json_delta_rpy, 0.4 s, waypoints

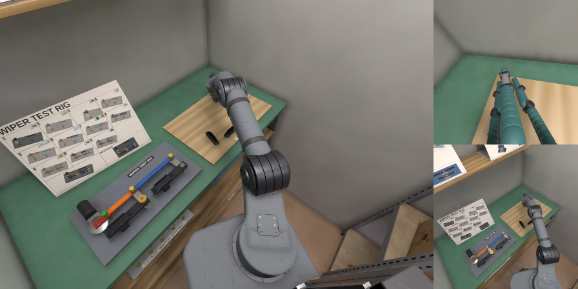R 904 -256 66, 72 -51 -48, -31 -85 43, 31. Camera 10 142 731, 57 -21 -79, -35 -94 0

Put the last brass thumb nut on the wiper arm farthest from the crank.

{"arm": {"position": {"x": -111.4, "y": 89.2, "z": 21.3}, "rotation": {"roll": 1.9, "pitch": 2.3, "yaw": -10.2}, "grip": 0.00}}
